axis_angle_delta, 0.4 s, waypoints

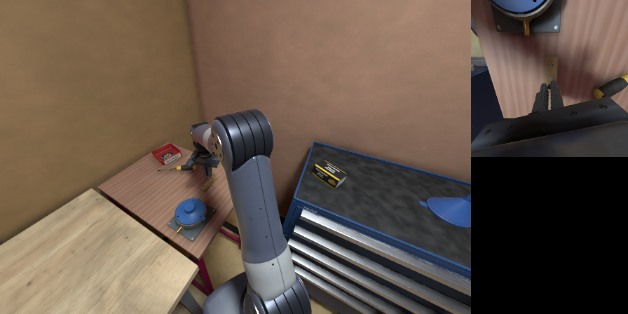R 553 30 71, 1 -1 -100, 58 81 0, 8. Base. Camera 20 120 612, 71 -30 -64, -39 -92 0

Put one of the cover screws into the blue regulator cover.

position: -6.8 6.3 2.5; rotation: 0.01 0.00 1.00 9.8; gripper: 0.0
base: 0.0 0.0 0.0
